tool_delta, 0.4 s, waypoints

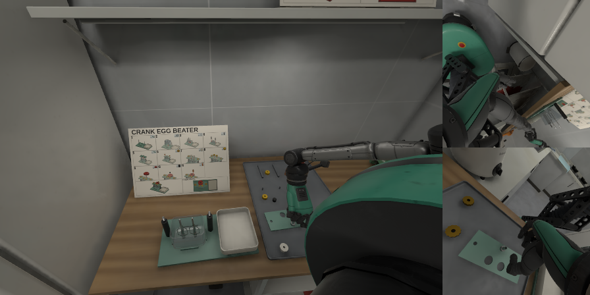R 265 564 365, -2 99 14, 14 14 -98, 25, tips 16 19 107, 16 75 107, 6 44 75, -10 40 66, -22 39 59. L -344 668 11, 55 -18 82, -6 -98 -18, 96, tips 15 12 123, 21 -106 124, 4 -106 125, -13 -107 122, -28 -104 102. Base. Head -34 36. Camera 1502, 0 59 81, 100 0 0

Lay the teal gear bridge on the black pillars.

R504507562500500500499t500499500i500500500m500500500r500500499l500500500 B500500500
